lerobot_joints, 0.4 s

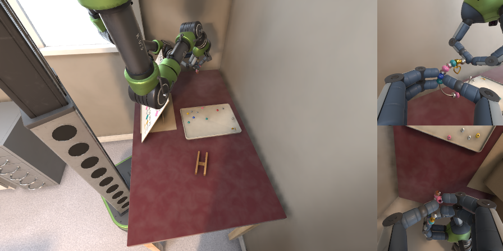R joints -29 6 99 -17 -61 -138, 544 22 219, 11 23 -97, -99 12 -9, 3, tips 0 -11 129, 12 11 131, -12 7 130. L joints 11 16 48 80 -99 -38, 588 80 210, 60 -80 5, -78 -60 -20, 5, tips 0 12 128, 12 -10 130, -12 -10 130. Torso joints 783. Base. Camera -34 -595 732, 41 49 -77, 78 -62 2
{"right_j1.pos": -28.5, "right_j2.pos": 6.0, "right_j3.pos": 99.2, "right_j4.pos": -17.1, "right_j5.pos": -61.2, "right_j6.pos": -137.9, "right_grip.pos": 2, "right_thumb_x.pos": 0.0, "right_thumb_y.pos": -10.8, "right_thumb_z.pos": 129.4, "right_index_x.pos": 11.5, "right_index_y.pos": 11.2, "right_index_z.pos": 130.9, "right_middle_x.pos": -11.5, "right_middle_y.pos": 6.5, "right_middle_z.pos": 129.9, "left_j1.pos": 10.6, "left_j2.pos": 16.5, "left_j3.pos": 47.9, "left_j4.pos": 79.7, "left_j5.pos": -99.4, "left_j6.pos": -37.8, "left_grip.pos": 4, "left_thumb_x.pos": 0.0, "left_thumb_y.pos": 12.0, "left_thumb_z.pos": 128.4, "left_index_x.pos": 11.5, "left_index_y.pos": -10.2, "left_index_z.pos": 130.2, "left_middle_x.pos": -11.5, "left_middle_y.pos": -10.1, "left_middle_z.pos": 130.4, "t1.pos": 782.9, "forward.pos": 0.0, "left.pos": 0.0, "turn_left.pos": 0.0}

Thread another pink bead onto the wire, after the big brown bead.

{"right_j1.pos": -28.5, "right_j2.pos": 6.0, "right_j3.pos": 99.2, "right_j4.pos": -17.1, "right_j5.pos": -61.2, "right_j6.pos": -137.9, "right_grip.pos": 0, "right_thumb_x.pos": 0.0, "right_thumb_y.pos": -9.2, "right_thumb_z.pos": 128.7, "right_index_x.pos": 11.5, "right_index_y.pos": 6.4, "right_index_z.pos": 128.1, "right_middle_x.pos": -11.5, "right_middle_y.pos": 7.0, "right_middle_z.pos": 129.8, "left_j1.pos": 10.6, "left_j2.pos": 16.4, "left_j3.pos": 47.9, "left_j4.pos": 79.7, "left_j5.pos": -99.5, "left_j6.pos": -37.7, "left_grip.pos": 0, "left_thumb_x.pos": 0.0, "left_thumb_y.pos": 7.8, "left_thumb_z.pos": 126.7, "left_index_x.pos": 11.5, "left_index_y.pos": -5.6, "left_index_z.pos": 127.3, "left_middle_x.pos": -11.5, "left_middle_y.pos": -5.2, "left_middle_z.pos": 127.6, "t1.pos": 782.9, "forward.pos": 0.0, "left.pos": 0.0, "turn_left.pos": 0.0}
